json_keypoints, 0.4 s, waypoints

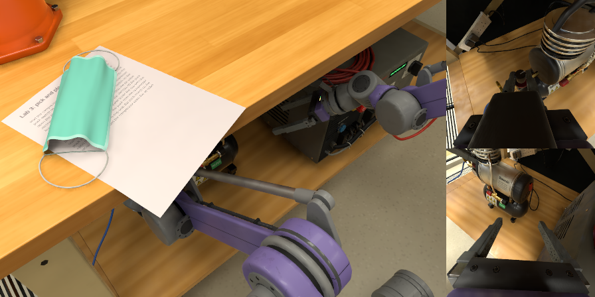R 649 -179 259, 65 41 -64, 54 -84 0, 80. L 788 154 221, 70 -37 -61, -47 -89 0, 22. Camera 187 366 1023, 50 -37 -78, -63 -78 -3
{"right": {"points": [571.5, -227.8, 335.7, 622.4, -136.3, 258.6, 675.9, -220.7, 258.6]}, "left": {"points": [703.9, 198.5, 294.5, 778.1, 135.9, 220.9, 797.4, 172.7, 220.9]}}

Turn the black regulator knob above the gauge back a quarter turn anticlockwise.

{"right": {"points": [572.0, -229.1, 335.7, 621.7, -136.7, 258.8, 676.4, -220.4, 258.6]}, "left": {"points": [703.3, 195.4, 294.3, 781.1, 139.4, 220.3, 795.4, 168.7, 220.3]}}
